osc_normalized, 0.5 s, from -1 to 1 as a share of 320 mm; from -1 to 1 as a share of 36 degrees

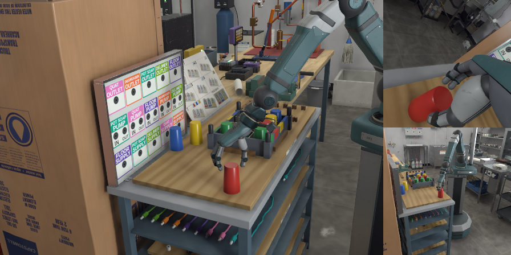R 511 -300 112, 0 0 -100, 82 -58 0, 56, tips 15 11 125, 24 83 125, 7 83 125. Base. Camera 1341 450 689, -62 -69 -37, -73 68 -5

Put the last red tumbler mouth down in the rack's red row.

[0.001, 0.000, -0.012, 0.000, 0.000, 0.000, 0.04, 0.000, 0.016, 0.000, 0.001, -0.016, 0.000, 0.000, -0.015, 0.000, 0.000, 0.000, 0.000]
